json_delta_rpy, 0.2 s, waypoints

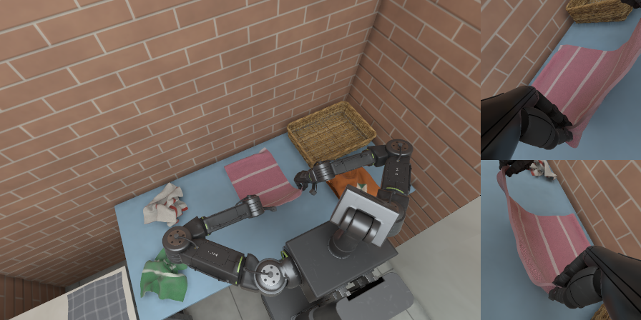R 377 -119 182, -16 -9 -98, 85 49 -19, 0, tips 14 33 105, 17 42 105, 5 43 107, -10 38 102, -23 40 92. L 378 116 182, -18 6 -98, -94 29 19, 0, tips 12 -32 105, 19 -42 105, 6 -42 108, -10 -38 102, -23 -40 92. Base. Camera -35 286 1328, 50 -16 -85, -42 -91 -7

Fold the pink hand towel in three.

{"right": {"position": {"x": -5.4, "y": -0.2, "z": -4.6}, "rotation": {"roll": -0.6, "pitch": 1.2, "yaw": 0.1}, "thumb": {"thumb_x": 2.3, "thumb_y": 28.2, "thumb_z": -14.1}, "index": {"index_x": -1.3, "index_y": -15.9, "index_z": -7.3}, "middle": {"middle_x": -1.0, "middle_y": -12.9, "middle_z": -7.1}, "ring": {"ring_x": 0.0, "ring_y": 0.5, "ring_z": -0.1}}, "left": {"position": {"x": -4.8, "y": -0.5, "z": -4.9}, "rotation": {"roll": 0.0, "pitch": 1.3, "yaw": -0.4}, "thumb": {"thumb_x": 4.0, "thumb_y": -29.3, "thumb_z": -14.5}, "index": {"index_x": -3.1, "index_y": 15.8, "index_z": -7.7}, "middle": {"middle_x": -1.6, "middle_y": 11.8, "middle_z": -6.6}, "little": {"little_x": -0.8, "little_y": -0.5, "little_z": 0.0}}, "base": {"forward": 0.1, "left": 0.0, "turn_left": 0.0}}
